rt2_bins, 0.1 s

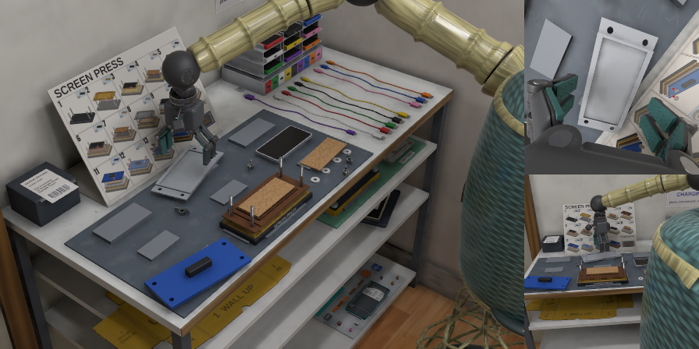R 855 48 66, 0 0 -100, 100 3 0, 105. Base. Camera 80 1346 1107, 33 -74 -59, -91 -40 0

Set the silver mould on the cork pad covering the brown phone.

0 127 127 122 128 128 128 15 128 128 128
